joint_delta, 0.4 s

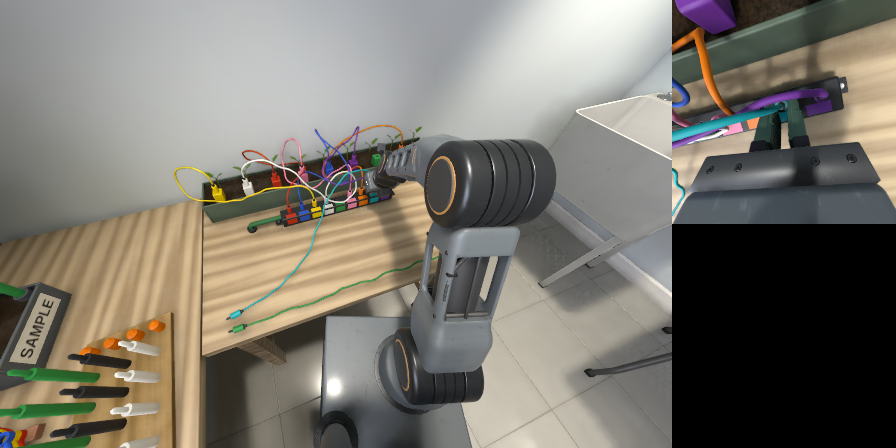R joints -3 21 111 17 19 -25, 574 48 69, 50 12 -86, 25 -97 1, 12. Torso joints 343. Base. Head 1 53. Camera 13 168 603, 60 1 -80, 2 -100 0

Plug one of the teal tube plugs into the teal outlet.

R499532491480504518488 B500500500
